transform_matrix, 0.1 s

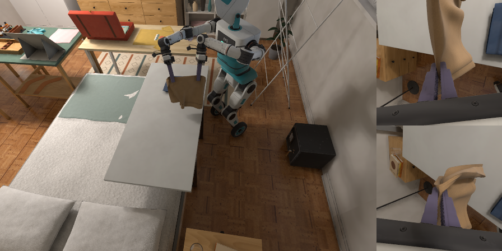R 661 74 1084, 16 64 -75, -42 -65 -64, 7. L 508 159 1085, 34 30 -89, -39 -82 -42, 7. Base. Camera 1133 1096 2039, -29 -53 -80, -84 53 -4
right matrix: 0.895 -0.416 0.163 0.661 -0.417 -0.647 0.639 0.074 -0.160 -0.639 -0.752 1.084; gripper: 0.007
left matrix: 0.855 -0.388 0.343 0.508 -0.491 -0.819 0.296 0.159 0.166 -0.421 -0.892 1.085; gripper: 0.007
base: 0.000 0.000 0.000

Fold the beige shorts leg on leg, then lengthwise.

right matrix: 0.894 -0.417 0.164 0.661 -0.419 -0.647 0.637 0.075 -0.159 -0.638 -0.753 1.085; gripper: 0.005
left matrix: 0.854 -0.390 0.344 0.508 -0.492 -0.819 0.294 0.159 0.167 -0.421 -0.892 1.086; gripper: 0.006
base: 0.002 0.000 -0.052
